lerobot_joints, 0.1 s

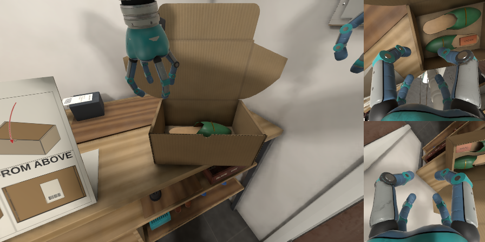R joints 79 46 -61 97 80 -92 9, 508 -154 1104, 20 4 -98, 54 83 14, 52, tips 0 -33 123, 33 0 123, 0 33 123, -33 0 123. L joints 84 62 -87 122 -103 74 46, 421 221 1030, 21 4 -98, 82 -55 15, 66, tips 0 40 123, 39 0 123, 0 -40 123, -39 0 123. Torso joints 544. Base. Head 24 36. Camera 155 35 1154, 74 33 -59, 41 -91 0
{"right_j1.pos": 78.5, "right_j2.pos": 45.8, "right_j3.pos": -61.1, "right_j4.pos": 97.2, "right_j5.pos": 79.5, "right_j6.pos": -91.6, "right_j7.pos": 9.3, "right_grip.pos": 41, "right_thumb_x.pos": 0.0, "right_thumb_y.pos": -32.7, "right_thumb_z.pos": 123.1, "right_index_x.pos": 32.7, "right_index_y.pos": 0.0, "right_index_z.pos": 122.8, "right_middle_x.pos": 0.0, "right_middle_y.pos": 32.7, "right_middle_z.pos": 122.8, "right_ring_x.pos": -32.7, "right_ring_y.pos": 0.0, "right_ring_z.pos": 122.8, "left_j1.pos": 84.3, "left_j2.pos": 62.3, "left_j3.pos": -87.0, "left_j4.pos": 121.7, "left_j5.pos": -102.6, "left_j6.pos": 73.9, "left_j7.pos": 46.1, "left_grip.pos": 52, "left_thumb_x.pos": 0.0, "left_thumb_y.pos": 39.6, "left_thumb_z.pos": 123.1, "left_index_x.pos": 39.3, "left_index_y.pos": 0.0, "left_index_z.pos": 123.1, "left_middle_x.pos": 0.0, "left_middle_y.pos": -39.7, "left_middle_z.pos": 123.1, "left_ring_x.pos": -39.3, "left_ring_y.pos": 0.0, "left_ring_z.pos": 123.0, "t1.pos": 543.8, "forward.pos": 0.0, "left.pos": 0.0, "turn_left.pos": 0.0, "pan.pos": 23.9, "tilt.pos": 36.0}

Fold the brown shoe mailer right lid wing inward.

{"right_j1.pos": 78.6, "right_j2.pos": 45.7, "right_j3.pos": -61.1, "right_j4.pos": 97.2, "right_j5.pos": 79.5, "right_j6.pos": -91.6, "right_j7.pos": 9.4, "right_grip.pos": 41, "right_thumb_x.pos": 0.0, "right_thumb_y.pos": -32.8, "right_thumb_z.pos": 123.1, "right_index_x.pos": 33.0, "right_index_y.pos": 0.0, "right_index_z.pos": 122.9, "right_middle_x.pos": 0.0, "right_middle_y.pos": 33.0, "right_middle_z.pos": 122.9, "right_ring_x.pos": -33.0, "right_ring_y.pos": 0.0, "right_ring_z.pos": 122.9, "left_j1.pos": 84.4, "left_j2.pos": 62.3, "left_j3.pos": -87.0, "left_j4.pos": 121.8, "left_j5.pos": -102.6, "left_j6.pos": 74.0, "left_j7.pos": 46.1, "left_grip.pos": 52, "left_thumb_x.pos": 0.0, "left_thumb_y.pos": 39.2, "left_thumb_z.pos": 123.1, "left_index_x.pos": 39.6, "left_index_y.pos": 0.0, "left_index_z.pos": 123.2, "left_middle_x.pos": 0.0, "left_middle_y.pos": -40.0, "left_middle_z.pos": 123.1, "left_ring_x.pos": -39.3, "left_ring_y.pos": 0.0, "left_ring_z.pos": 123.0, "t1.pos": 543.8, "forward.pos": -3.6, "left.pos": -4.5, "turn_left.pos": 5.3, "pan.pos": 23.9, "tilt.pos": 36.0}
